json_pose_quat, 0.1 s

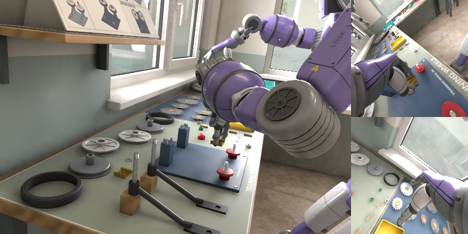R 439 -410 234, 0 0 -100, 100 0 0, 96, tips 15 -12 123, 21 106 124, 4 106 125, -13 107 122. L 339 -22 78, 0 0 -100, 9 100 0, 29, tips 15 -23 124, 24 -67 125, 6 -67 125, -10 -43 56. Base. Camera 231 756 349, 29 -92 -27, -94 -33 10
{"right": {"position": [0.439, -0.410, 0.234], "rotation": [0.000, 0.707, 0.707, 0.000], "gripper": 0.096, "thumb": [0.015, -0.012, 0.123], "index": [0.021, 0.106, 0.124], "middle": [0.004, 0.106, 0.125], "ring": [-0.013, 0.107, 0.122]}, "left": {"position": [0.339, -0.022, 0.078], "rotation": [0.001, 0.043, 0.999, 0.001], "gripper": 0.029, "thumb": [0.015, -0.023, 0.124], "index": [0.024, -0.067, 0.125], "middle": [0.006, -0.067, 0.125], "ring": [-0.010, -0.043, 0.056]}, "base": [0.000, 0.000, 0.000]}

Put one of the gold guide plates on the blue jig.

{"left": {"position": [0.312, -0.057, 0.086], "rotation": [0.002, 0.012, 1.000, -0.003], "gripper": 0.014, "thumb": [0.016, -0.040, 0.120], "index": [0.023, -0.058, 0.123], "middle": [0.006, -0.058, 0.122]}}
